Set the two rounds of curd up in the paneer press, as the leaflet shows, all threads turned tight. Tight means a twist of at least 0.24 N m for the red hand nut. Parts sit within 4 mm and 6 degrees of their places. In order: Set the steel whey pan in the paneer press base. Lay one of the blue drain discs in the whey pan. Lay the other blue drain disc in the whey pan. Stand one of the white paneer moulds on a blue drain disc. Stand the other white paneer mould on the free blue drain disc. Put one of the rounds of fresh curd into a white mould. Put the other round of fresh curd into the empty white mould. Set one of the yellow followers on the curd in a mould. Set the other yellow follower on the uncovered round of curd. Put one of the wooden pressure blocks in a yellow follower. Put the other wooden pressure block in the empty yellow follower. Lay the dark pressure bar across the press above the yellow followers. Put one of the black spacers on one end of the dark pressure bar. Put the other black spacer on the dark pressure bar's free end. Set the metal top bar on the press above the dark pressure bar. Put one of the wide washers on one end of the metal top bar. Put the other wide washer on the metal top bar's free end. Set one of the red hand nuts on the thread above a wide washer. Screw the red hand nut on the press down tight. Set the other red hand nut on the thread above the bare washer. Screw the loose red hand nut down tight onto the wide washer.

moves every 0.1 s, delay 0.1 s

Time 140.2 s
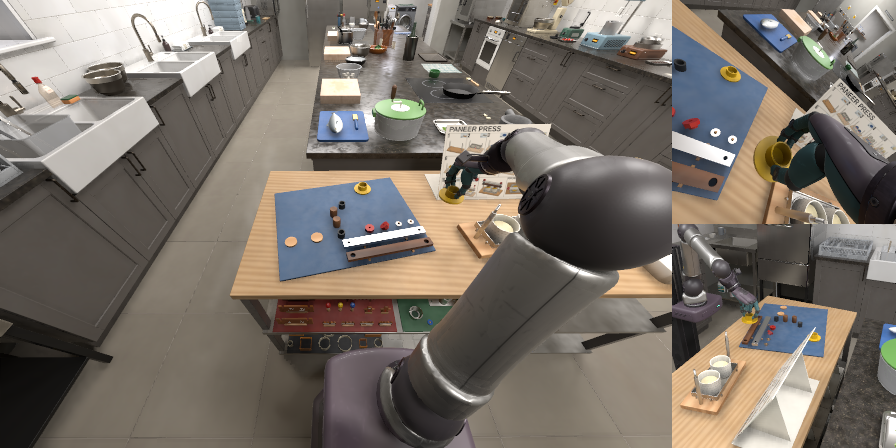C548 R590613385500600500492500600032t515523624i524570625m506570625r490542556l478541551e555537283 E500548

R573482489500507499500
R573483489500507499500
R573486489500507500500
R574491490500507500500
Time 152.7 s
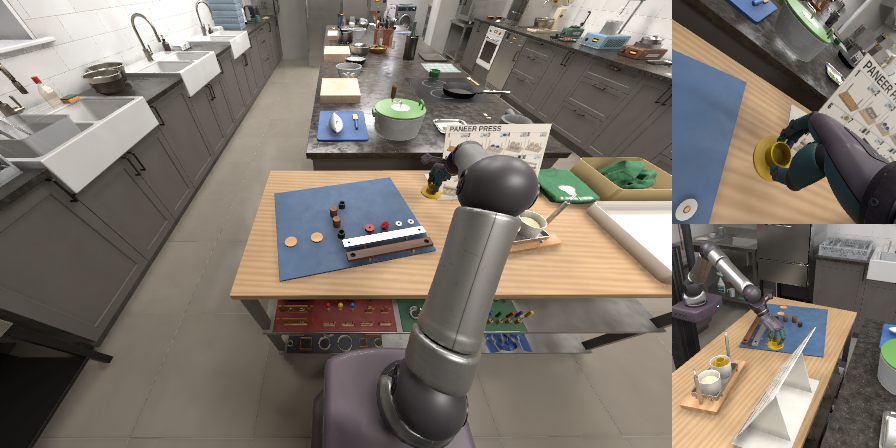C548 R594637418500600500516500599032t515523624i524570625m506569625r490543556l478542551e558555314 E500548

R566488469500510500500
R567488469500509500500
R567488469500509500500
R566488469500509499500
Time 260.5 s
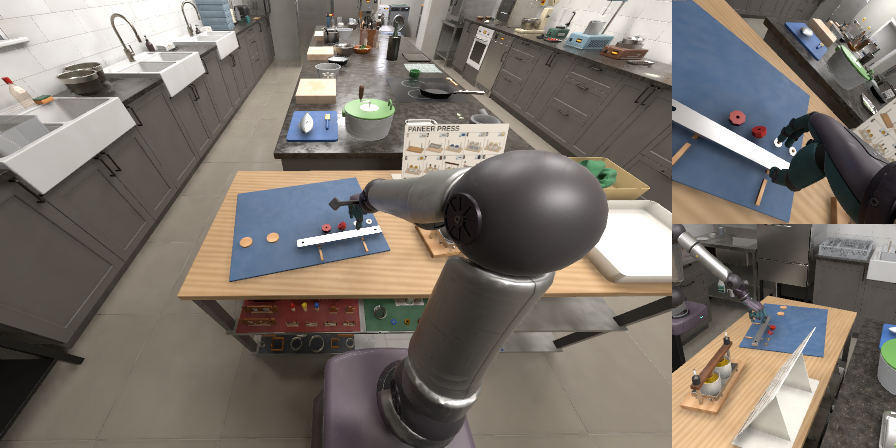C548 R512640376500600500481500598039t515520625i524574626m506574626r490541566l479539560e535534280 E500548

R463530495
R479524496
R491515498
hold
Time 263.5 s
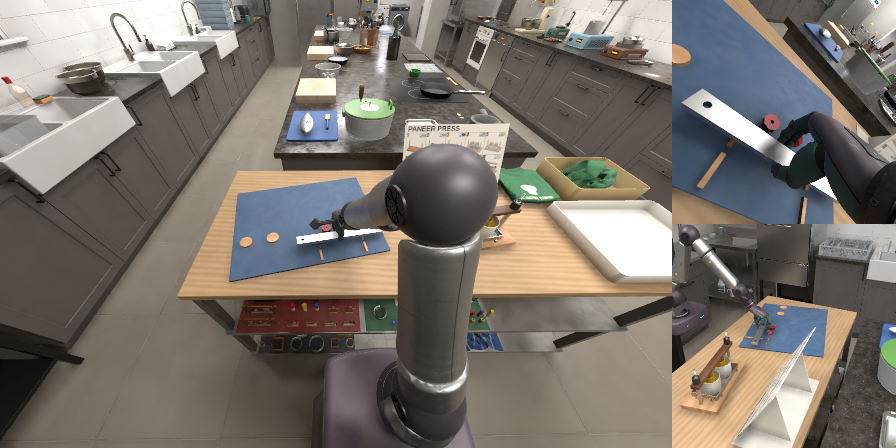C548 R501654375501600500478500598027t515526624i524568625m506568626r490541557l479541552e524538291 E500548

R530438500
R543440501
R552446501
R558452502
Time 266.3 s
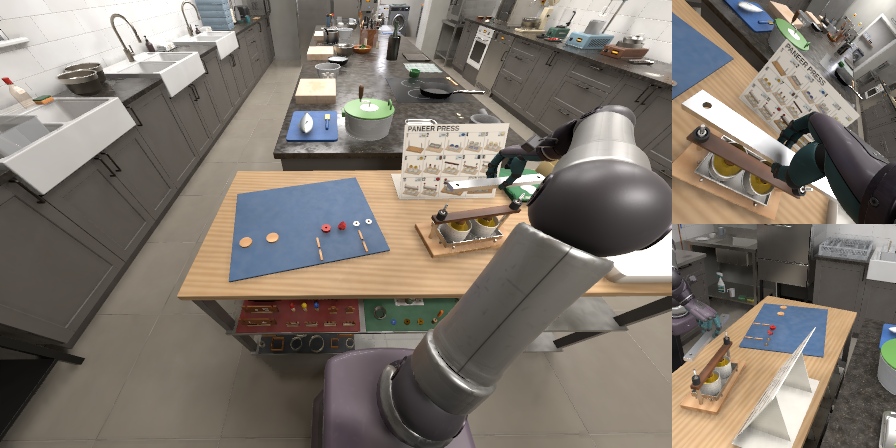C548 R616601381500600500482500598027t515526624i523568625m506568626r490542556l478542551e565542290 E500548

hold
hold
R499504499501500498500e496499502
R498511498
R497520498502500497500
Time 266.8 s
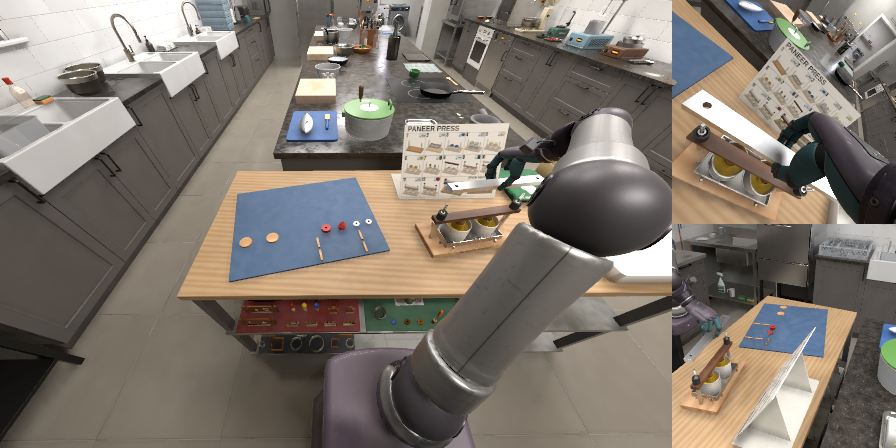C548 R616603381500600500482500598027t515526624i523568625m506568626r490542556l478542551e564542290 E500548

R497526499502500497500
R498527499
R499523499
R499514499
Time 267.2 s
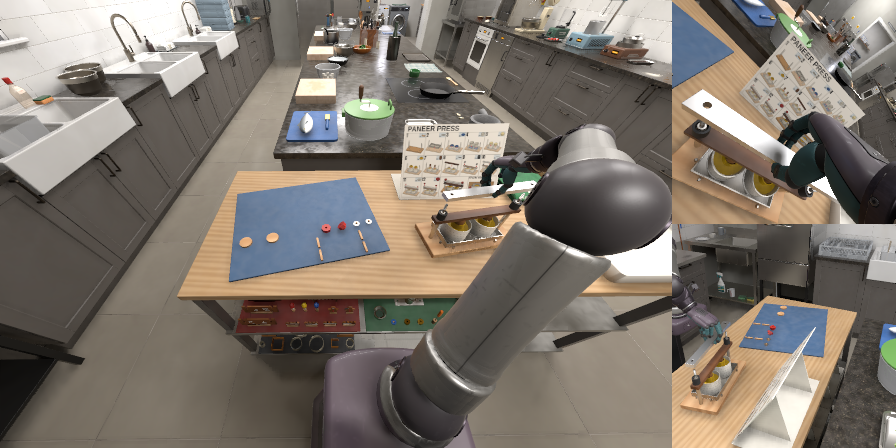C548 R615609381503600502482499598027t515526624i523568625m506568626r490542556l478542551e564542290 E500548

hold
hold
hold
hold
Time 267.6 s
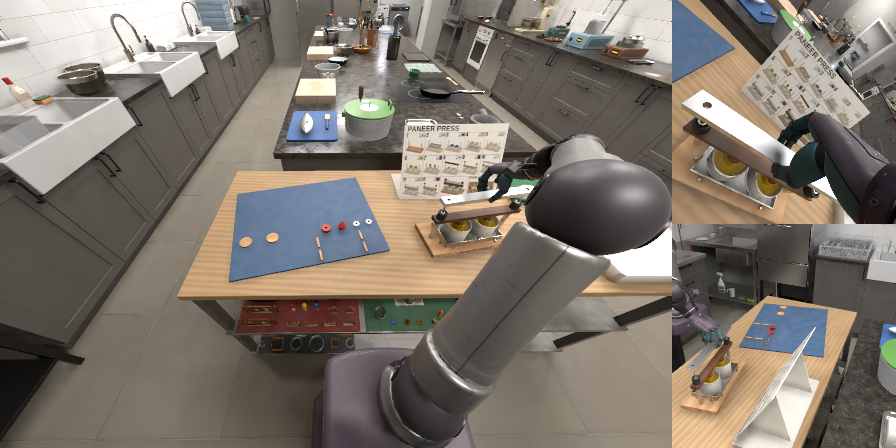C548 R615614381503600502482499598027t515526624i523568625m506568626r490542556l478542551e564542290 E500548

R500500498
R500502498
R499504498
R499505499
R499505499
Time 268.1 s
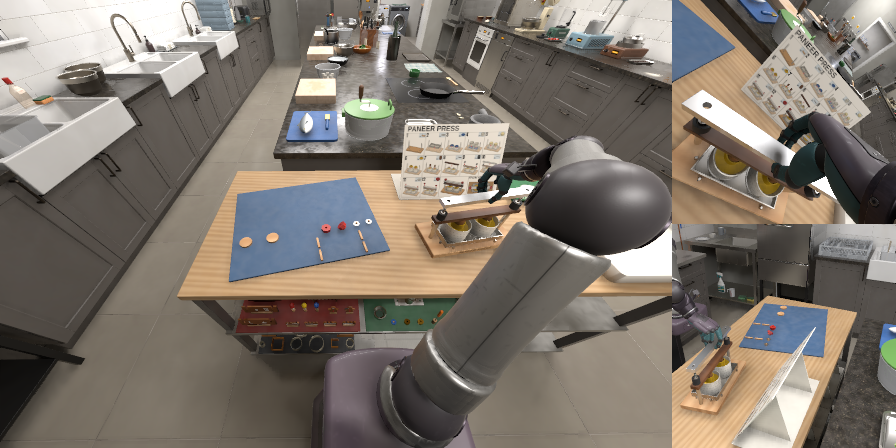C548 R615615381503600502482499598027t515526624i523568625m506568626r490542556l478542551e564542290 E500548

R500505499
R500505499
R499506499
R499506499
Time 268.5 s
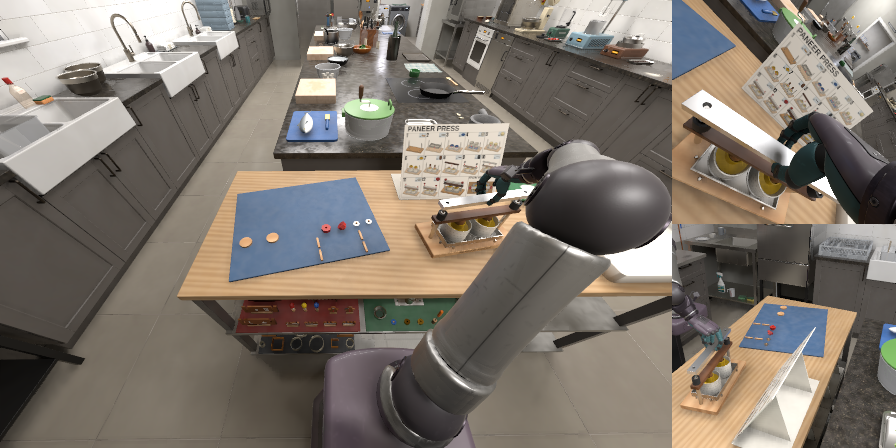C548 R615618381503600502482499598027t515526624i523568625m506568626r490542556l478542551e565542291 E500548

R499506499
R499505499
R499505499
R499505499
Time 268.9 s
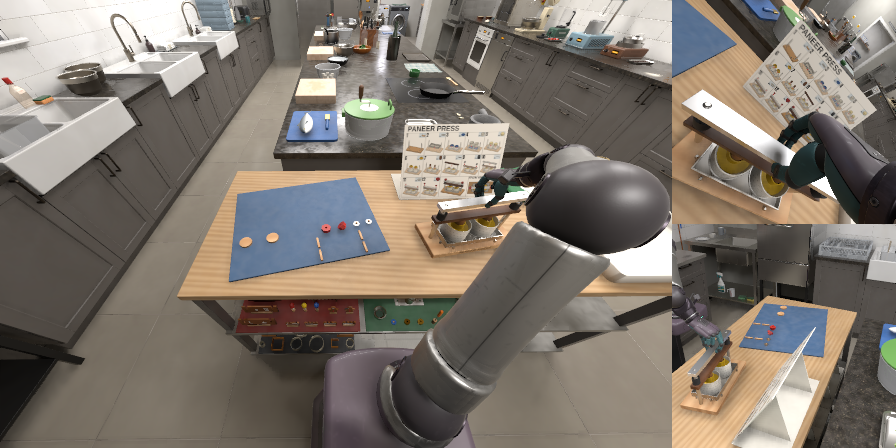C548 R615620381503600502482499598027t515526624i523568625m506568626r490542556l478542551e565543291 E500548

R499505499
R499505499
R499505499
R500505498
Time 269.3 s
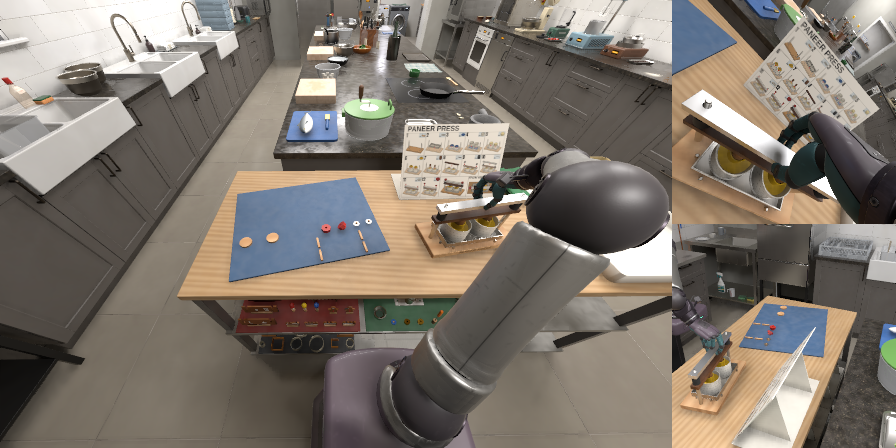C548 R615622381503600502482499598027t515526624i523568625m506568626r490542556l478542551e566543291 E500548

R500505499
R500504499
hold
R499501499
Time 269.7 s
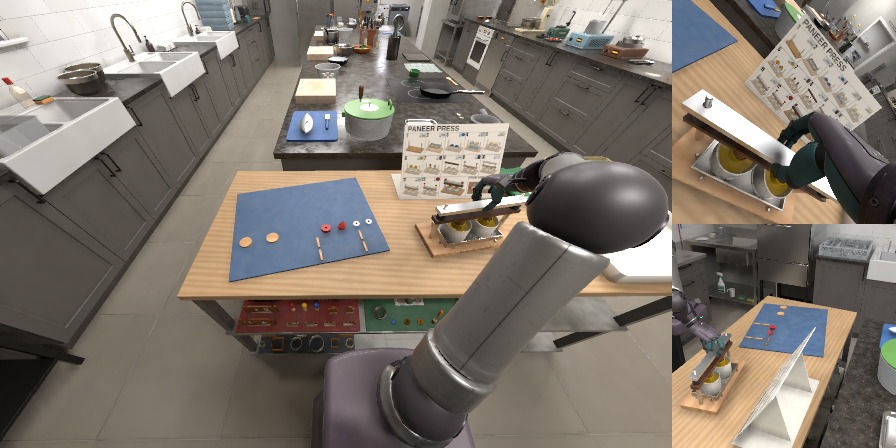C548 R615624381503600502482498598026t515526624i523568625m506568626r490542556l478542551e566543292 E500548

hold
hold
R500498499
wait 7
R499501499t501517495i500492498m499491497r500501499
R499502499500501500500t500506499i500497500m500497499r500501500
Rt500499500i500501500m500501500r500499500
R499502499500500500500t500497500i499503500m500503500r500499500
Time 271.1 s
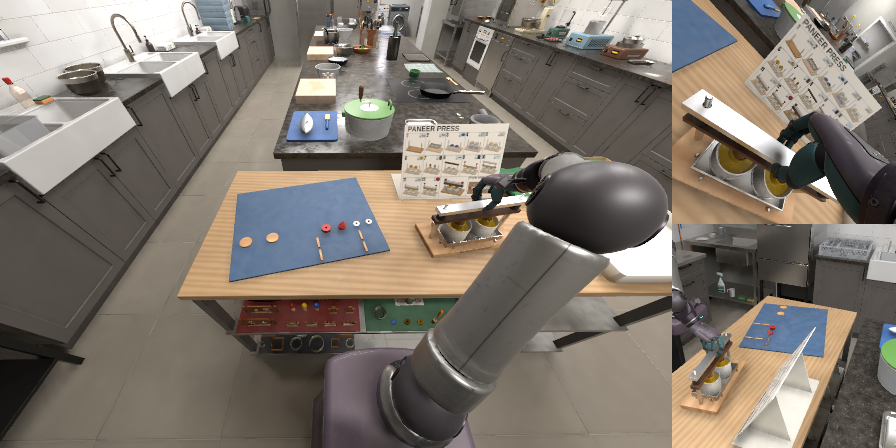C548 R615624381503600502482498598027t515526624i524568625m506568626r490543556l478542551e566543292 E500548

Rt500495500i499505500m500505500
R499501499500500500500t500493500i500507500m500507500r500500503l501498502
Rt500495500i500504500m500505500r500499504l500499503
R499498498t500498500m500502500r500499507l500498506
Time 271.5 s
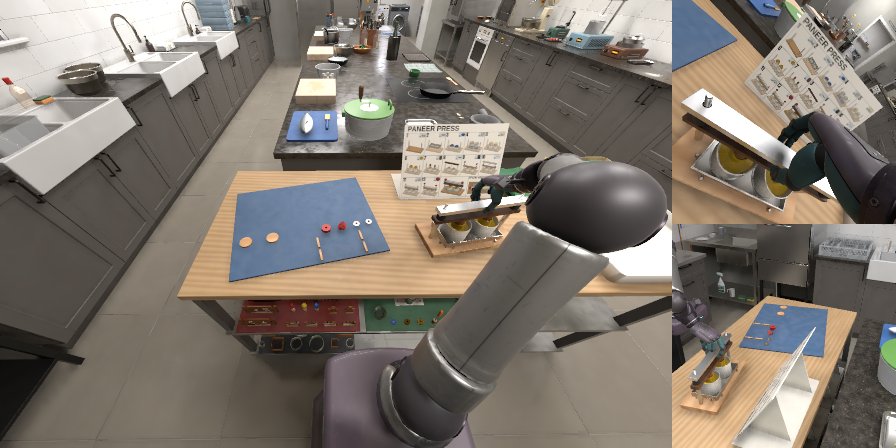C548 R615625381503600502482499598038t515520624i523574626m506574626r490542557l478541552e566544292 E500548

R499495499
R499491499500499500500r500500504l500500503
R499486499r500500502l501500502
R500482499r500500502
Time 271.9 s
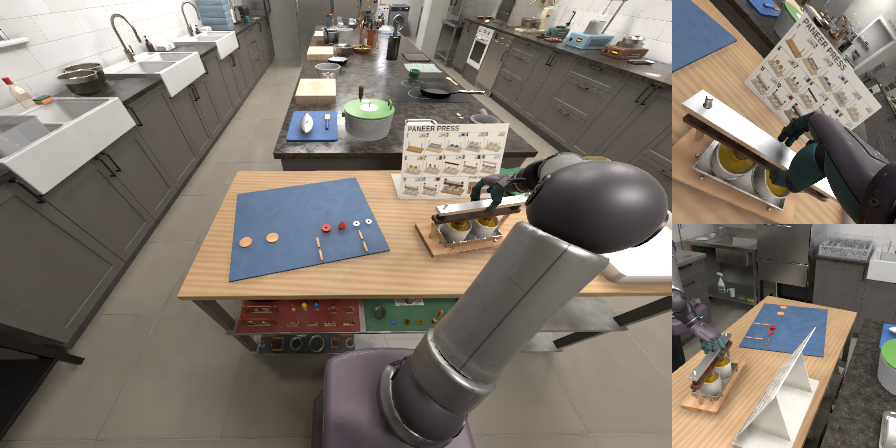C548 R615624381503600502482499598042t515518624i523575626m506576626r490540564l478539558e566543292 E500548

R500481499
R499483499l500500501
hold
hold
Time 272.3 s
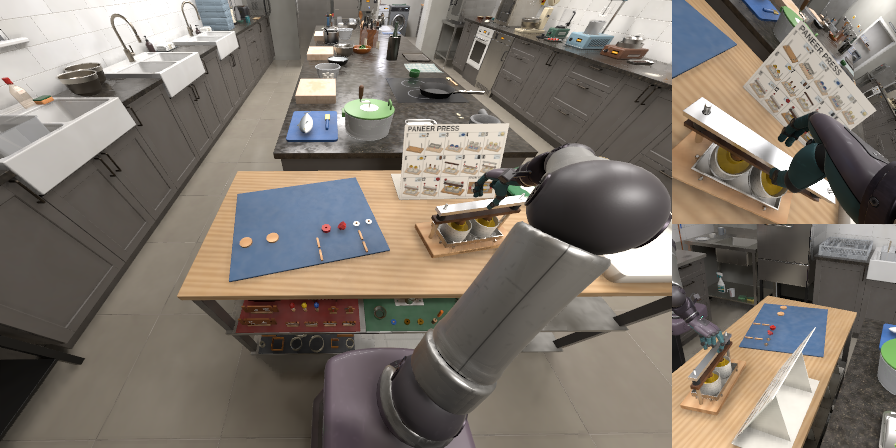C548 R615619381503600502482499598042t515518624i523575626m506576626r490540566l479539559e565542291 E500548

R500498498
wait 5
R500500499
hold
hold
R500499499t500499500i500502500m500499499
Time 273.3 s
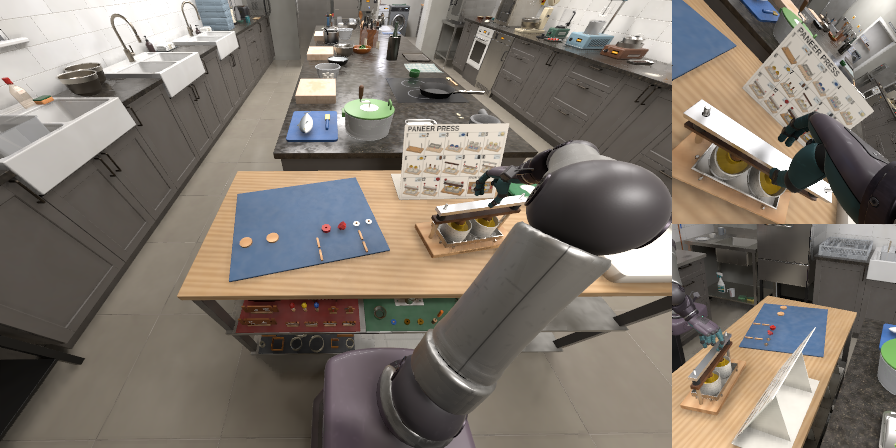C548 R615617381503600502482499598042t515518624i523575626m506576626r490541566l478539560e565542291 E500548

Rt500493501i499509501m499490495
Rt500482501i496520501m499477480
Rt501475499i495523499m500471462
Rt501478498i494519497m501481458
Ri495510497m501492476
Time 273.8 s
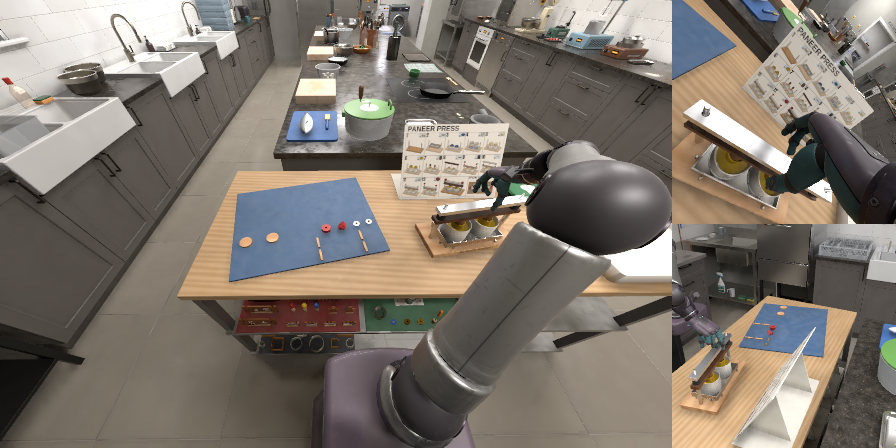C548 R615617381503600502482499598057t515501625i520595627m505551603r490541566l478539560e565542291 E500548

Rm500499489
Rm500500496
Rt500499500
R499496499
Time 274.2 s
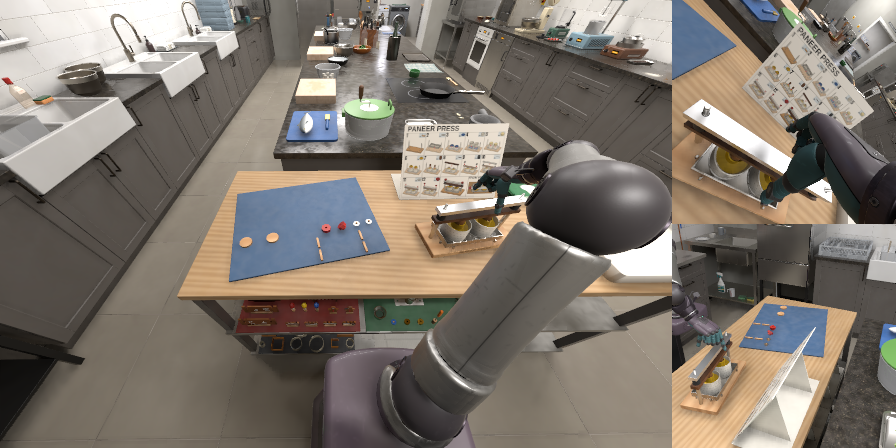C548 R615617381503600502482499598069t515489623i515602625m506543577r490541566l478539560e565542291 E500548

R499490499m500500499
R499477499
R500462499
R497449499t499511501i500489500
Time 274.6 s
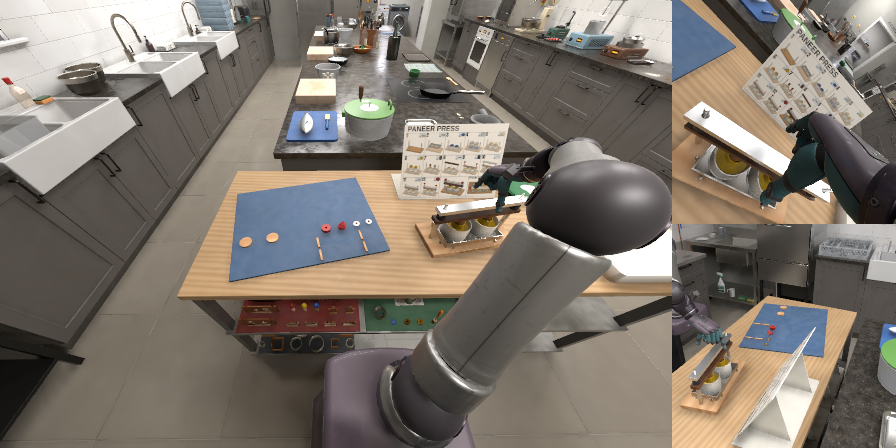C548 R615615381503600502482499598070t516488623i515602625m506544574r490541566l478539560e564542290 E500548

R493442500t500516501
R481449501500498500500t500514498i500490498
R465466504500496500500t500510493i500489486
R450489505500494500500t501511485i501488483
